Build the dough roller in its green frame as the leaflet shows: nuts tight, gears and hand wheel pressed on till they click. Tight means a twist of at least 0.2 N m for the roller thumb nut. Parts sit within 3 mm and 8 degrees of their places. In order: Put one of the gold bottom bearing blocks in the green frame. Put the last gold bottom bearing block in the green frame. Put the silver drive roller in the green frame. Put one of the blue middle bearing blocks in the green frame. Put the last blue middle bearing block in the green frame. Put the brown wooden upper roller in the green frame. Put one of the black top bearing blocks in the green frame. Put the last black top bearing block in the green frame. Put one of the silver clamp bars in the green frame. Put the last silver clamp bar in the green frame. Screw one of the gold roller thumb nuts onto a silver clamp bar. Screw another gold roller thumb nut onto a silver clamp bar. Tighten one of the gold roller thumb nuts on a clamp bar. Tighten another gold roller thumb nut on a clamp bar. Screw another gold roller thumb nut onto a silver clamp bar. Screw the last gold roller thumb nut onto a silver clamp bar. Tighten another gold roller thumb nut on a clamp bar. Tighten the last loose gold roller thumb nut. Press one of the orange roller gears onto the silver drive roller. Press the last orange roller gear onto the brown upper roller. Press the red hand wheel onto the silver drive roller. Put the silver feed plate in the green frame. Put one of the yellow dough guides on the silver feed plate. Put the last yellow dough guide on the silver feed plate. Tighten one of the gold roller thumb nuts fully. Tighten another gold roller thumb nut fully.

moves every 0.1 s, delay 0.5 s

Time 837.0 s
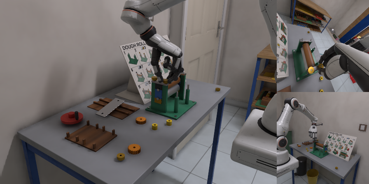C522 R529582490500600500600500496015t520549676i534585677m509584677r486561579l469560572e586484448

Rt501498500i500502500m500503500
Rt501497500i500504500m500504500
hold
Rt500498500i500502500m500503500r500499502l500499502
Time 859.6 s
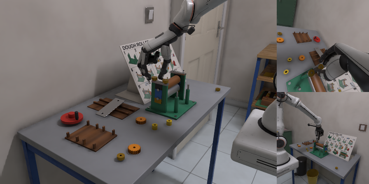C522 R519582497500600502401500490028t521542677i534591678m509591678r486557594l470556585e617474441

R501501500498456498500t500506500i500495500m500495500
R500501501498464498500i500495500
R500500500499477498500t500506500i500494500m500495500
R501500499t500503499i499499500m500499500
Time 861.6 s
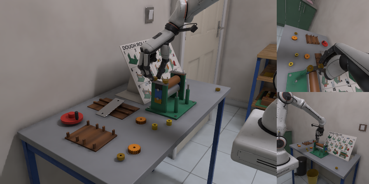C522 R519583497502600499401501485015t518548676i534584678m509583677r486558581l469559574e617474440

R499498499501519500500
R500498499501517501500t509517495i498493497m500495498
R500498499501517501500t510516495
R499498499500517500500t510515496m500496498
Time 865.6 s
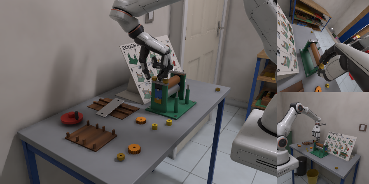C522 R518583498500600499596501529028t522542676i534591678m509592678r486558591l469556582e582486447

R502497499500450501500
R502498499500452501500
R502498500501455502500
R502498500501463502500
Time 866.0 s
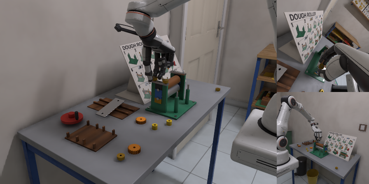C522 R518583498501600499546500589028t522542676i534591678m509591678r486557594l470555585e601477438

R502498500500471502500
R501498501500475502500
R501498501500478502500
R501498501500481501500
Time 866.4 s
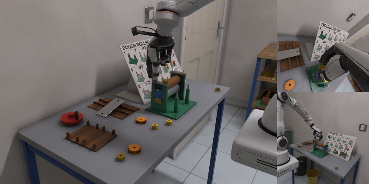C522 R519582497502600499473501596028t522542676i534591678m509591678r486557594l470555585e620473433

R501499501500483501500
R501499501500484501500
R501499501499484501500
R500499501499484501500
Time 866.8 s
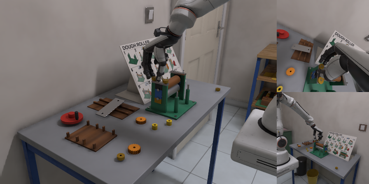C522 R519582497501600500434501575028t522542676i534591678m509591678r486557594l470555585e626473431

R500499501499484501500
R501499501499483501500
R501499501500482501500
R501499501500479501500
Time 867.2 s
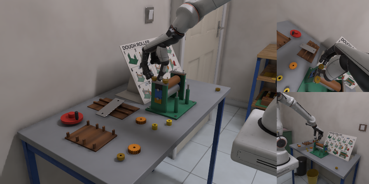C522 R519582497501600501417501556028t522542676i534591678m509591678r486557594l470555585e626473431

R501500501499477500500
R500500501499475500500
R500499500499470500500
R500499500499465500500
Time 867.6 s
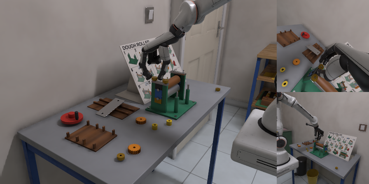C522 R519582497501600501405501533028t522542676i534591678m509591678r486557594l470555585e624473433

R501500501499461500500
R501501501498456499500
R501500502498452499500
R500501501498448499500
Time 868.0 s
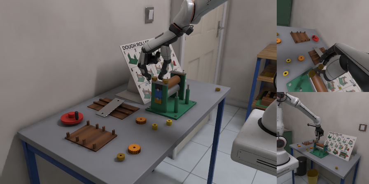C522 R519582497500600502400501496028t522542676i534591678m509591678r486557594l470555585e618474439

R500501501499450498500t500503501i500496500m500495500
R500501500499458498500i500495500m500494500
R501500500499470498500t500504500i500495500m500494500
R501500500499485497500t500502500i500498500m500499500
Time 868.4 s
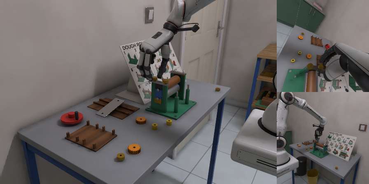C522 R519582497499600502421501439028t522542676i534591678m509591678r486557594l470555585e605478453

R501499500499497498500t500509497i499497499m500497498r500501498l500501499
R501500500499502498500t501518494i499493497m500493496r500500496l501500496
R501499499499506499500t502524492i498490496m499490495r500500496l501501496
R501499499500517500500t502525491i498489496m499489495r500500496l501501496
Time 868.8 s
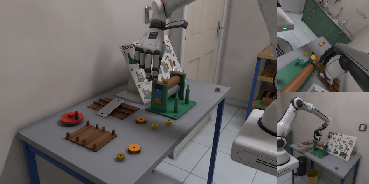C522 R518582497498600501478501402021t522544677i534587678m509586678r486557594l470555585e592486463

R501498498500529500500r500500496l501501496
R501498498500540501500t503525492i498489497r500500496
R501498498500549501500r500501496l500501497
R500497498501552501500t507525492r499501496l500501497
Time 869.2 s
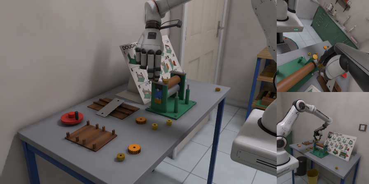C522 R518583498500600500483500401016t522547676i534585677m509584677r486557591l470555582e591487464

R500497499501551502500t509523493i498492497m500491497r499501496l500501497
R500497499501546502500t510522493i498493497m500492497r499501496l500501497
R500497499501541502500t510520494i498494498m500493497
R499497499502536502500t510518495r500502498l500501498
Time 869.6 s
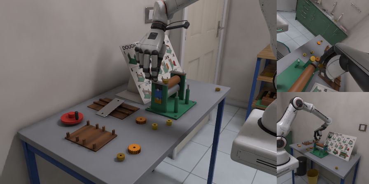C522 R519583498501600500440501420013t517548676i534583677m508582676r486557586l470557578e603480456

R500497499502531502500t511518495i498495498m500493497r500502499
R500498500501527501500t511518495r500502499
R500498499501524501500t512517495r499502499
R500498498501521500500
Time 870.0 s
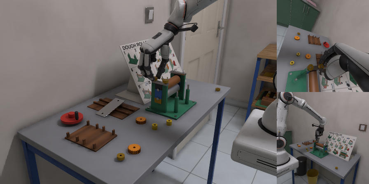C522 R519583497502600499402502479013t516548676i534582677m508583677r486558581l469558574e616474441

R499498497501519500500t513517495i498493498m500495498
R499498497501518500500t513517495i498492497
R499498498501517501500t514518494
R499499499501516500500
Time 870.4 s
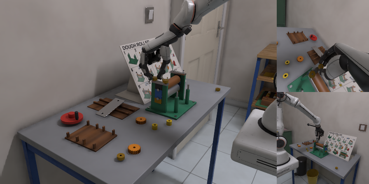C522 R519583498501600499403501524014t517548676i533584677m509583677r486560580l469559572e623473434

R499498499501516500500t506520493i498491497m500492496
R499498500501517500500t506522493i498490497m499489496
R499499500500518500500t507524492i498489496m499488495
R499499500500521500500
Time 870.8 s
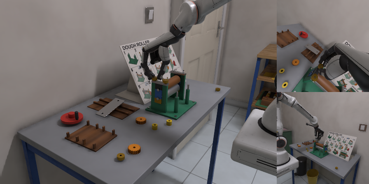C522 R519582497501600499413501549014t523548676i533584677m509583677r485561579l469559572e626473431

R500499501501524500500
R500499501501526500500
R500499501501528500500
R500499501501528500500t506517495i498493498m500491497
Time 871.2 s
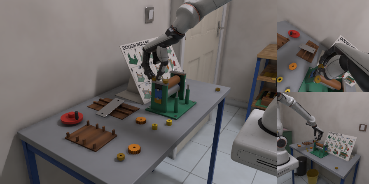C522 R519582497501600500427501569014t522549676i533584677m508584677r485561579l469559572e626473431

R500499501501519500500t502506498i499498499m500497499
R500499501500509500500t501500500i500501500m500501500
Rt502499500i500502500
Rt502499500i500502500m500501500
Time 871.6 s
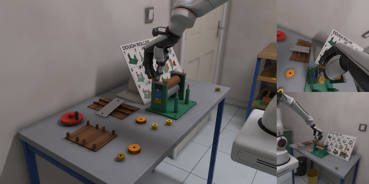C522 R519582497500600499455501589014t521549676i534583677m508584677r485561579l469559572e623473433

Rt501499500i500502500m500502500
Rt501498500i500503500m500503500
Rt501499499
R501501500500496500500i500501500
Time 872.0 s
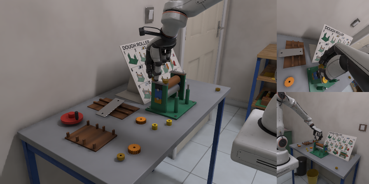C522 R518582497500600500477500597018t520546676i534584677m508586678r485561579l469559572e619473434

R501503500500492500500t500502501i500500501m501497500r501496515l501496513
Ri500498501m501495500
Rt500502501i500497501m501495500r501498511
Rt500499500i500495500m500494500l500500502
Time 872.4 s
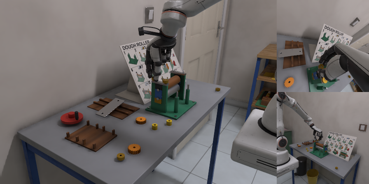C522 R518582497500600500477500597023t521544676i534588677m508589678r485561579l469559572e619473434

Ri500494500m500500499r499500500
Ri500494500r499500500
Rt501512497i499495498m499493497r499500498l501500498
Rt502523493i498491495m499487495r500500496l501501496
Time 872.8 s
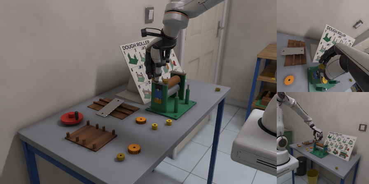C522 R519583497500600500470500596020t521545677i534587678m509586679r486557594l470555585e620473433

Rt502525492i497490495m499487495r500500496
Rt502523493r500500496l501501496
R501499500500501500500t503525492i498489496m499486494r500500496l501501496
R501499501500502500500t503528490i498487495m499484493r500501496
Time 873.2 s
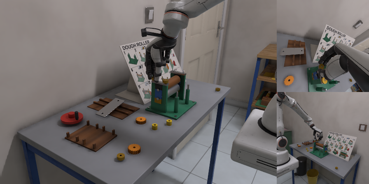C522 R518583497500600500470500596018t521545676i534582679m509585678r486557593l469555584e620473433

R501499501500504500500t504529489r500501496l500501497
R501499500500512500500r500501496l500501497
R501499500500522500500i497488496m500484493r500501496l500501497
R501499501500532500500
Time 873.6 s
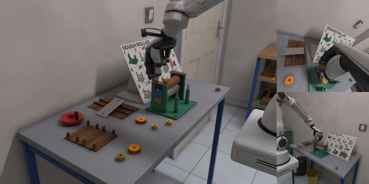C522 R518583497500600500471500596015t521547676i533582677m508584678r486557588l470557579e620473433

R502500501500539500500m500482492r500502497l500501498
R502500501499542499500
R503500500498542499500t505528490i498491497m498480491r499502498l500501498
R503501499499536499500
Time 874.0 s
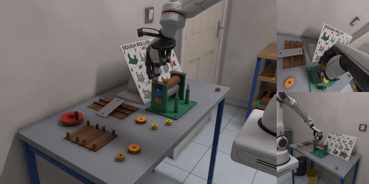C522 R518583497500600500488500599014t519548676i534581677m508585678r486558583l469558575e616474435

R503501499499527499500t509528490i498493497m498478490r499502499
R502501500499515499500
hold
R503500499499501499500
